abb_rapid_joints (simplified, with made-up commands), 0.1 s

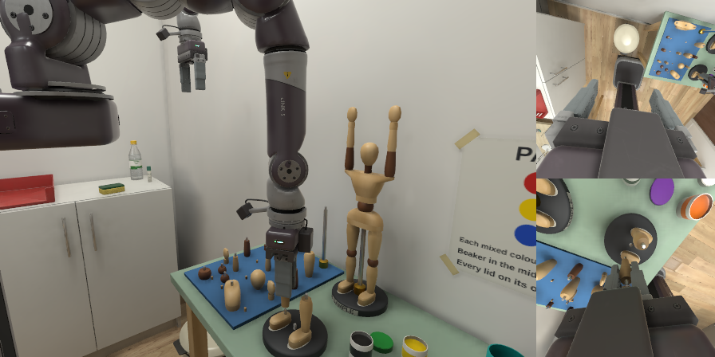R joints 36 66 18 94 1 2 20, 345 -394 93, 0 0 -100, -83 -56 0, 21. L joints -14 8 10 106 0 56 14, 401 103 490, 0 0 -100, 0 -100 0, 94. Torso joints 857. Base. Camera 24 -757 400, 60 77 -21, 79 -61 0
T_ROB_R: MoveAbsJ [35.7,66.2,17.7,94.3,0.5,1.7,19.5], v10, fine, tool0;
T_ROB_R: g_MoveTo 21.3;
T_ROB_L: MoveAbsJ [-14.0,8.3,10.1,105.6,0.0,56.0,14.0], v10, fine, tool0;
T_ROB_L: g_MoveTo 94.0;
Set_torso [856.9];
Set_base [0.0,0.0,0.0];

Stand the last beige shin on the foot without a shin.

T_ROB_R: MoveAbsJ [35.2,64.9,21.3,91.1,-10.7,3.1,31.2], v150, fine, tool0;
T_ROB_R: g_MoveTo 0.0;
Set_base [-0.2,-0.1,0.0];
